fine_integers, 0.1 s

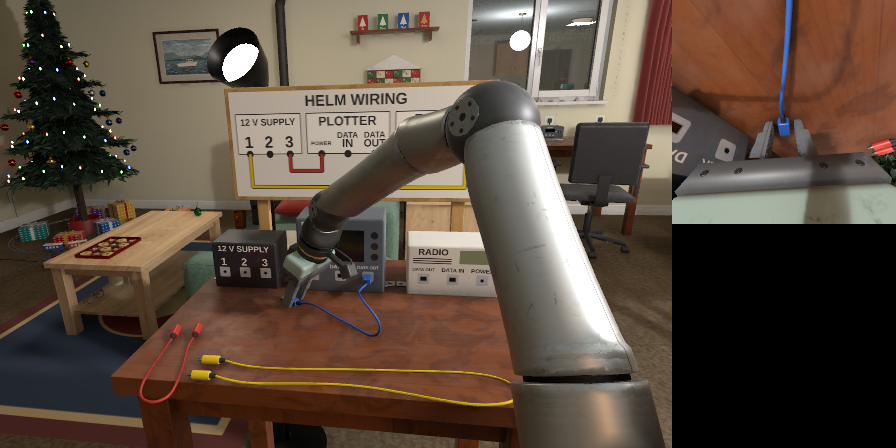R 421 -508 16, 40 -18 -90, 41 91 0, 29. Base. Camera 202 273 425, 15 -94 -30, -99 -15 -3
42113,-50759,1591,5688,26355,-1303,2900,0,0,0

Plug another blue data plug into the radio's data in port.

42099,-50759,1570,5678,26311,-1325,2900,5,1,0
